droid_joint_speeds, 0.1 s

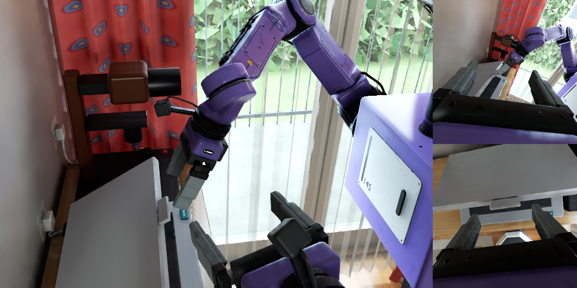R joints 143 17 59 95 94 77 42, 536 -22 268, 44 3 -90, 5 -100 -1, 94. L joints 154 81 47 100 16 -71 138, 484 262 425, 27 -96 -7, -96 -27 9, 94. Torso joints 779. Camera 574 640 770, -14 -84 -53, -99 16 1

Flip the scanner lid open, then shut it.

[-0.02, -0.03, 0.00, -0.04, 0.00, 0.00, 0.00, 0.00, 0.00, 0.00, 0.00, -0.01, 0.00, -0.01, 0.00, 0.00, 0.000]
